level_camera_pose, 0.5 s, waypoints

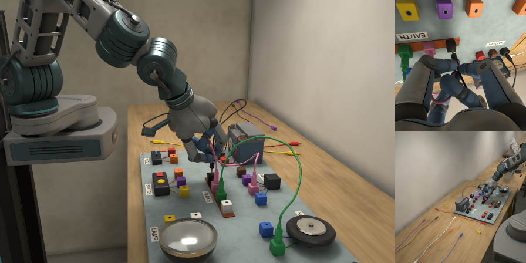R 37 299 754, 42 83 37, 41 -54 73, 0, tips 0 -20 158, 10 0 157, 0 -23 109, -10 0 157. Base. Camera 1247, 0 32 95, 100 -1 0
R509575439542583537541446573000t500500500i500500500m500500500r500500500 B500500500

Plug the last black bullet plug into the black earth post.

R509577439t500501499i498500499m500500501r502500499
